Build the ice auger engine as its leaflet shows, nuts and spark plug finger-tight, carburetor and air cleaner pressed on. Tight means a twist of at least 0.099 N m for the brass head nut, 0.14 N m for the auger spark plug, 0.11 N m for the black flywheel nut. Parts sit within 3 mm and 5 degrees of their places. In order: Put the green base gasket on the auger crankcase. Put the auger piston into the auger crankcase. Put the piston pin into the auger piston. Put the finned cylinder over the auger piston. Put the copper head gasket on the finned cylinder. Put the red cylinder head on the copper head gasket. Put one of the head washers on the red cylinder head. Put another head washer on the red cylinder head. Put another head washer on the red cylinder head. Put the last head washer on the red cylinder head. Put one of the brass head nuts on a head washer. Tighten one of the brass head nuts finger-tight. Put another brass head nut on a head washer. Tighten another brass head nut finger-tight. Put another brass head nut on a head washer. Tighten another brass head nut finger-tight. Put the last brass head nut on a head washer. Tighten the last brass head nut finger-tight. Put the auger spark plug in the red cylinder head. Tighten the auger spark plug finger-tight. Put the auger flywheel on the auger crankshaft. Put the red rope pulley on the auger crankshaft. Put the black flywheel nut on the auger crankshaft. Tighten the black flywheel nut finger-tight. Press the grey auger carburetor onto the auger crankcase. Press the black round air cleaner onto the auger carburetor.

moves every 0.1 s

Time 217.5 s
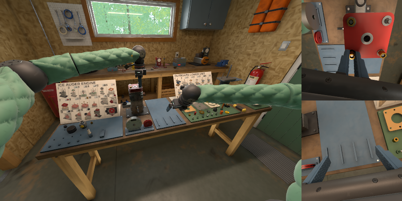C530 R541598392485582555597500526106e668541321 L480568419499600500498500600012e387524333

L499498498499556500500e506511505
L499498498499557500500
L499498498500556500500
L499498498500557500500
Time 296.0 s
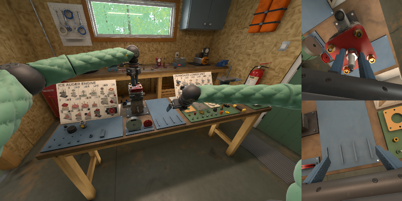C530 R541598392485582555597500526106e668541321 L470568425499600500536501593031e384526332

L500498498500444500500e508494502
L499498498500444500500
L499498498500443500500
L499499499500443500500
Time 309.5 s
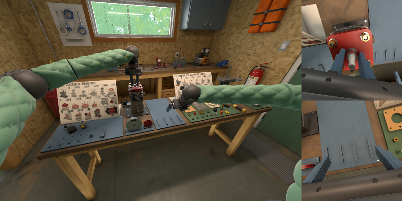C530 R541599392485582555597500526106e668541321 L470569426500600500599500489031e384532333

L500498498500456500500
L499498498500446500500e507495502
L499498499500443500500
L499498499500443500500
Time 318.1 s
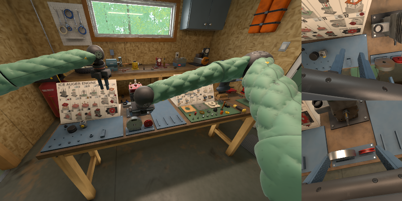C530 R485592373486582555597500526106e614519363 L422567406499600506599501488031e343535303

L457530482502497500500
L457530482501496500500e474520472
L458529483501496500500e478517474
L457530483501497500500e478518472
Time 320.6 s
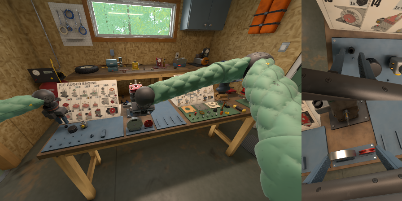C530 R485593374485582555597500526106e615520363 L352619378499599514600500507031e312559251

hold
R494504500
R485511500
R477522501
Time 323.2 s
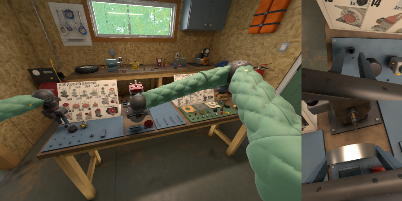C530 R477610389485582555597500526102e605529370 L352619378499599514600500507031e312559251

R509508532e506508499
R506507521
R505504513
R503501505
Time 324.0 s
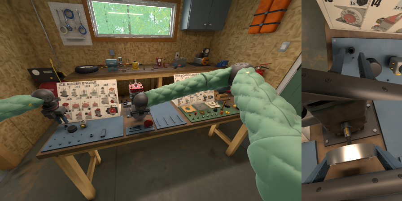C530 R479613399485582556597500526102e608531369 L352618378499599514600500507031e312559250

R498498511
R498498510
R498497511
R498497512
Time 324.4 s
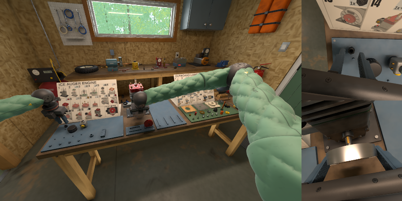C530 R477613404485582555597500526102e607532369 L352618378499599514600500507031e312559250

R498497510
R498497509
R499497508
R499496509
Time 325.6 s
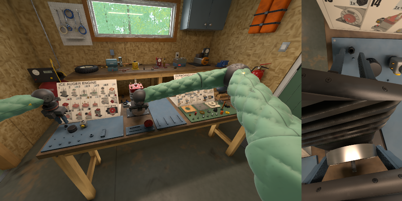C530 R475613412485582555597500526110e605533370 L352618378499599514600500507031e312559250

R501498500e495498502
Re496502502
R502499498
R503493492
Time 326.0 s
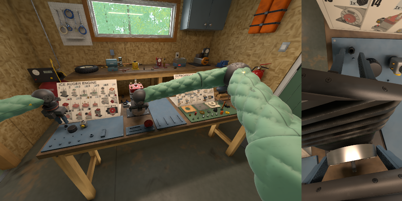C530 R475613411485582555597500525109e605532370 L352618378499599514600500507031e312559250

R505487485
R507486481
R509489479
R515494476
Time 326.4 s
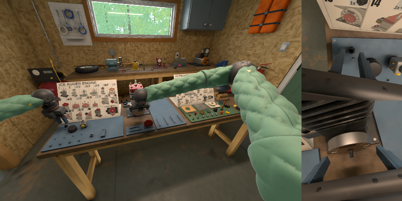C530 R478608403485582556597500525109e608530369 L352618378499599514600500507031e312559250

R521498471500500500465
R527500463e521501491
R530499458
R528499460
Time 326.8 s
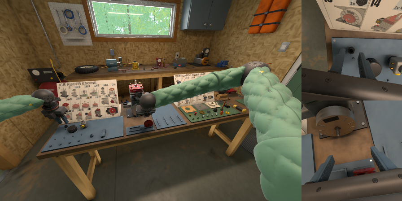C530 R488609390485582556597500526085e618530364 L352618378499599514600500507031e312559250

R524500466
R517499476
R512499484
R506499492
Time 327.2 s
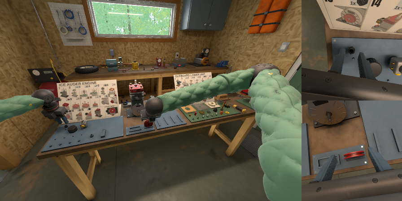C530 R496609379485582556597500526074e625531361 L352618378499599514600500507031e311559251

R503499497
hold
hold
R501506499e495502503
R501514499
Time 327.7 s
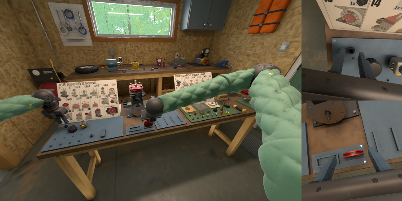C530 R496610378485582556597500526074e625531361 L352618378499599514600500507031e311559251

R501520500
R501523500
R501519499
R501512499
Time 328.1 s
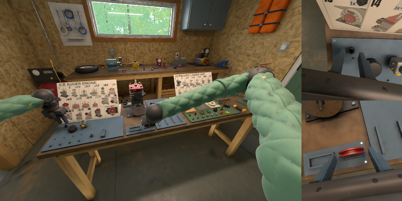C530 R496618379485582555597500526074e624536362 L352618378499599514600500507031e311559251

R501507499
R501504499
hold
hold
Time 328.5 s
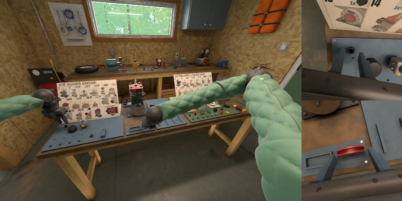C530 R496621378485582556597500526074e623538363 L352618378499599514600500507031e311559251

R501499500500500500474
hold
hold
hold
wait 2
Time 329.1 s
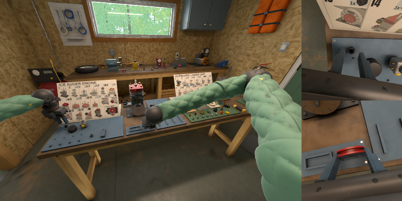C530 R496621379485582556597500526059e623538363 L352618378499599514600500507031e311559251

R501490499
R500481501
R494476507e493485501
R486478515
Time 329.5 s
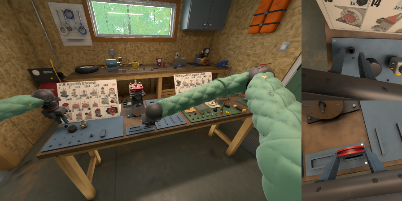C530 R496617379485582555597500526059e623534362 L352618378499599514600500507031e311559250

R477484525
R472493532
R473499530
R478502525
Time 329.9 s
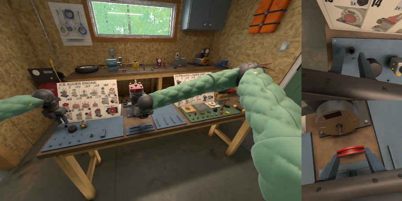C530 R484612392486582555597500525059e613531367 L352618378499599513600500507031e312559251

R485503517501499500500e481501509
R492503510e487501506
R497500504
R499499501
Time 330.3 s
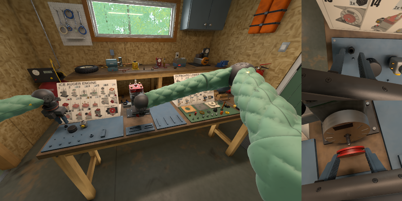C530 R479614397485582555597500526059e608531369 L352618378499599514600500507031e312559250

hold
hold
R501499503
R500499506500501501500
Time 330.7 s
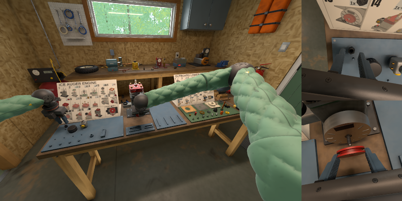C530 R479614398485582556597500526059e608532369 L352618378499599514600500507031e312559250

R499499507
R499499507
R499498506
R499498506
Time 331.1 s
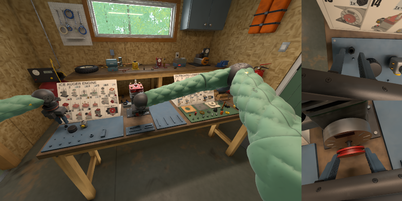C530 R478614401485582556597500525059e607532369 L352618378499599514600500507031e312559250

R499498507
R499499508
R499499508
R499499507
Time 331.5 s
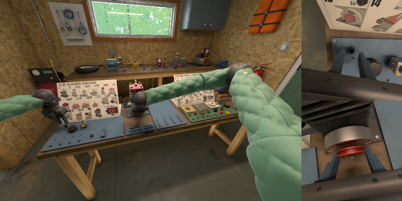C530 R477614405485582556597500525059e606532370 L352618378499599514600500507031e312559250

hold
hold
hold
hold
L501506499
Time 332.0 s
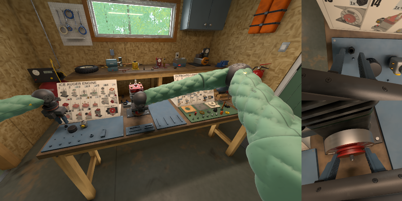C530 R477614406485582555597500525059e606533370 L352618378499599514600500507031e312559250

L501513499501499500500
L501515500
L501512500
R501498500500500500500 L501508499
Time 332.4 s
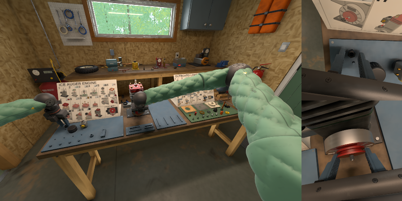C530 R477614406485582555597500525059e606533370 L352625378499599514600500507031e312561250

L501504499
hold
hold
R501498501500500500511 L501498499500500500477
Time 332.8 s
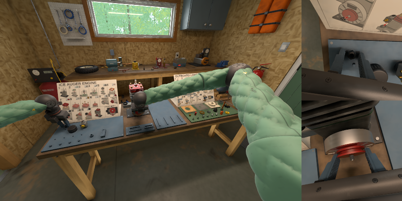C530 R477614406485582555597500525059e606532370 L352626378499599514600500508031e312562250

hold
hold
hold
R501499499
hold
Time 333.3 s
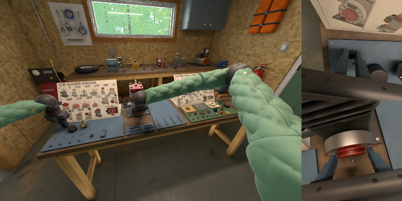C530 R477614406485582555597500525070e606532370 L352626378499599514600500507016e312562250

hold
hold
R503493492 L501489499
R506487485 L502480499
R513484484 L506474496e501491505
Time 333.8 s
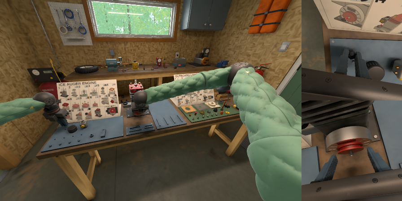C530 R478611402485582555597500526070e608531369 L353621378499599514600500508016e312560250

R520484487499500500500e516493492 L512471492
R531484494497500500500 L522469485
R540484498496500499500 L532468478
R548485501496500499500 L539473473
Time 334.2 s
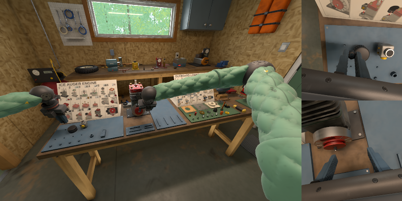C530 R493605400486584552597500526070e621529363 L363609371499599515600500508016e311555248

R550484501496500499500 L542476471
R551484501496500499500e542500472 L543480469
R551483500496500498500e540500471 L543482469
R551483500496500498500e539503470 L544483469
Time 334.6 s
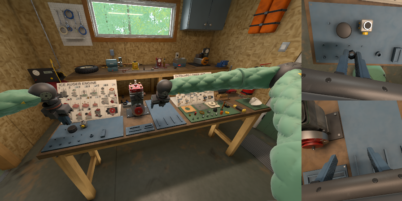C530 R511599401487587548597500526070e640528350 L378602360498599515600500508016e310553246

R551484500495500499500e537506469 L543484470
R552484501495500499500e536507468 L539486473
R552483501496501499500e533508468 L533488477
R551483500496501498500 L523490483
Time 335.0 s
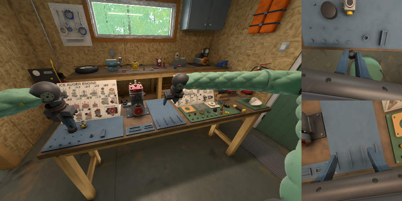C530 R535591402488590541597501526070e657531335 L395596348498599515600501507016e310551247

R551484500496500498500 L515493489
R549483500496500499500 L507496494
R548484500496500499500
R541485500496500498500 L500499499
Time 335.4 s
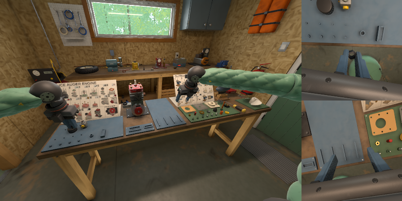C530 R556585402490593536597501526070e669538320 L398595346499599514600500508016e310550248

R533488500497500498500e511503484
R524491499498500499500
R515493499
R508496499
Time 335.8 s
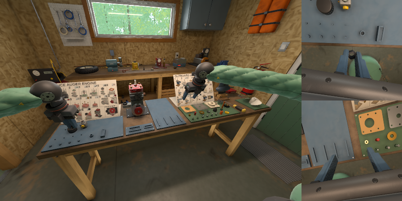C530 R565582402490594533596501526070e674540313 L398595346499599514600500508016e310550249

hold
hold
R499498499
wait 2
R499498499 L499499498
R498498498 L498499498
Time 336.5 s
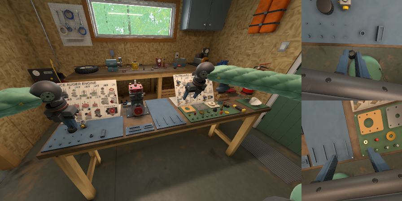C530 R565582402491594533597500526070e674540313 L398595346499599514600500508016e310550249

hold
hold
R499498499
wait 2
R500498499 L500499499
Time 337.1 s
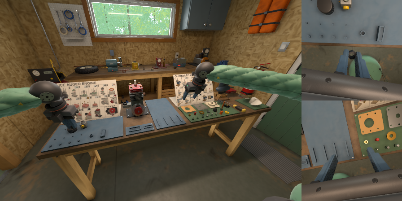C530 R565582402491594533597500526070e674540313 L398595346499599514600500508016e310550248

L501499499
L503500500
L505500500499500500500
L508500500
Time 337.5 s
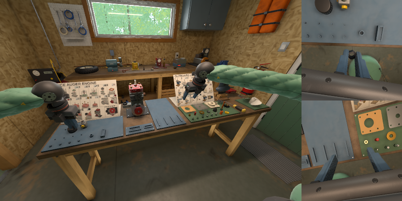C530 R565582402491594533597500526070e674540313 L399595346499599513600500508016e310550250

L509500501e505496514
L510500501499500500500e504494513
L512500501e504496514
L514501501498500499500e506500518
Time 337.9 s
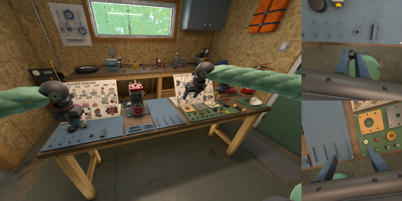C530 R565582402491594533597500526070e674540313 L404595347499599512600500508016e312548254

L515500502e508495520
L516502501498500500500e508496521
L519501501498500500500e509496523
L520500502498499500500e510494524
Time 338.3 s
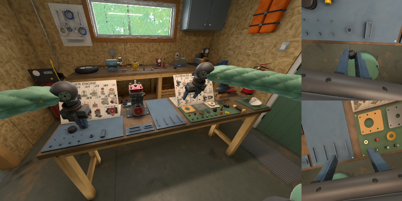C530 R565582402491594533597500526070e674540313 L412597348499600509600500508016e315546262

L521500502498499499500e511493524
L523499501497499499500e512491525
L524499501497498499500e515488527
L525499501497497500500e515490528
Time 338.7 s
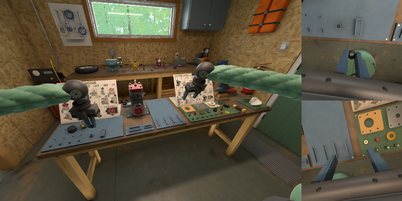C530 R565582402491594533597500526070e674540313 L422597350499600504599500510016e319541271

L526498501497497500500e516488528
L528498500497497499500e518486528
L529497500496496499500e520485529
L531496501496496499500e522483530
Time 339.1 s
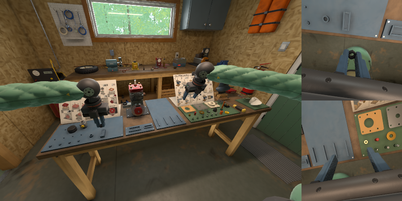C530 R565582402491594533597500526070e674540313 L433597350500600500599500515016e326535282

L531495501496495499500e522481528
L532494500495493499500e525478528
L534493499494492498500e528476528
L535492500494491498500e529474527
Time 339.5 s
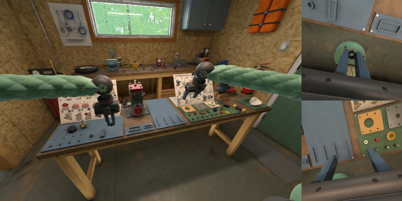C530 R565582402491594533597500526070e674540313 L446595351501600492597500524016e336525293

L536490500494489498500e531471525
L537489501493487497500e534468523
L540488501493484496500e536465520
L540486502492481495500e537462517
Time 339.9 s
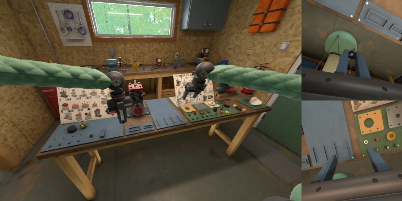C530 R565582402491594533597500526070e674540312 L463591352508598483590500543016e350510302

L539485502492479495500e537461513
L538484504492477494500e536461508
L538484506492474492500e535462504
L538482509492469490500e533463500
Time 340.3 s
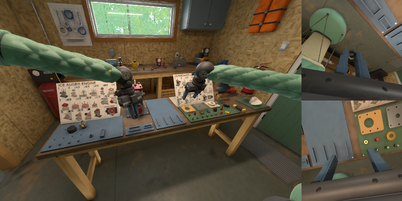C530 R564582402491594533597500526070e673540313 L482584354526594476566501575016e365491304

L536483511493467489500e531464497
L529486512495471489500e530466494
L523489511496475490500e531465492
L518491511497477491500e532467491
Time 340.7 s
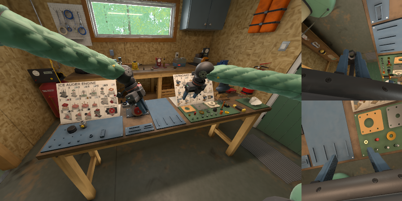C530 R564582402491594533597500526070e673540313 L494579360548586484530501595016e377474300

L515493511498478492500e532471492
L513494511499479492500e530475493
L512495511500480492500e527480495
L511495512501480492500e524485497
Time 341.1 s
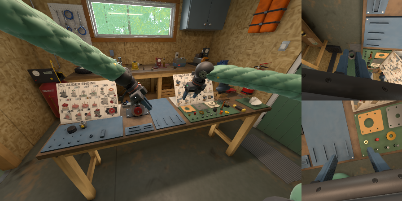C530 R564582402491594533597500526070e673540313 L499577365559581498503501600016e390461295

L510496513501480491500e518491500
L509497515502478491500e511497503
L508499517503476490500e502506508
L507501517503476490500e490516514
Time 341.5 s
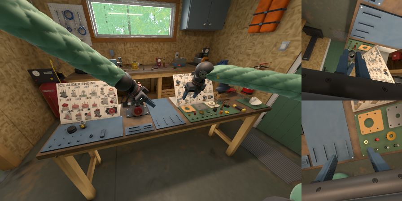C530 R564582402491594533597500526070e673539313 L504577372566572520471500596016e394458293

L505502517504478490500e479527519
L503503515505480491500e472536523
L500505512504482493500e469542524
L500503510504485494500e470544524
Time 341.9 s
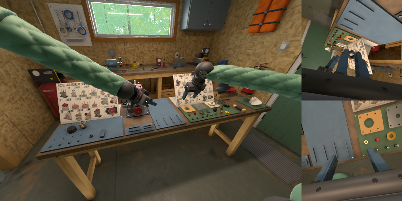C530 R564582402491594533597500526070e673539313 L505579379564561546441500581016e383470300

L499503508504488495500e473545522
L499503507504489496500e477544521
L499504506504489496500e480545520
L498504506504490496500e483544519
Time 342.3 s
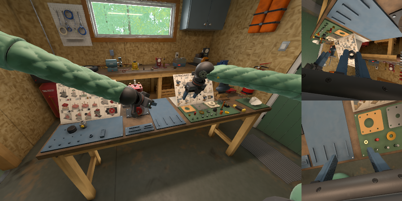C530 R564582402491594533597500526070e673539313 L505581383559555560429500570016e372487307

L497505506504490496500e486544519
L497505506504490496500e489542518
L496506506504489496500e493543518
L495507506505489497500e494542517
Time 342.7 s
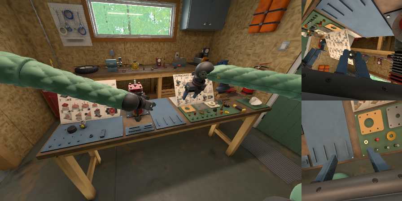C530 R564582402491594533597500526070e673540313 L504584386551548571419500558016e366504313

L494508505506488497500e497541517
L493509505506487497500e498539516
L492509504506487497500e503540516
L491511504506486497500e504538516
